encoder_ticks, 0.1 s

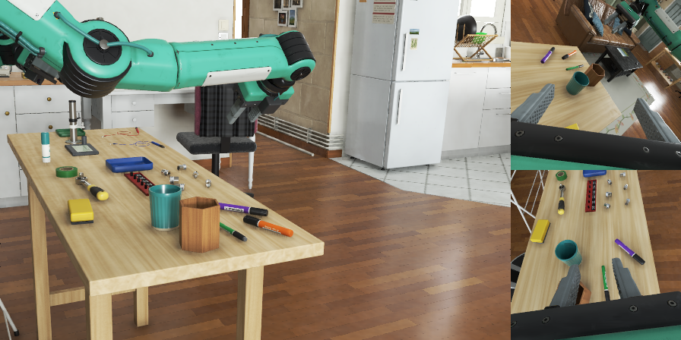R joints 49 14 -24 49 -105 95 -89, 719 -149 276, -14 73 -67, 98 19 0, 44. L joints -22 7 16 130 -108 71 -33, 416 207 313, 59 -74 -34, -60 -68 43, 110. Torso joints 892. Camera 213 -1300 491, 41 88 -25, 91 -42 4
2610,2211,1778,2606,858,3127,1031,44,1800,2123,2235,3526,824,2854,1677,110,892

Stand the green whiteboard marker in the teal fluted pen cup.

2611,2212,1779,2613,858,3132,1038,44,1803,2125,2235,3534,821,2857,1690,110,867
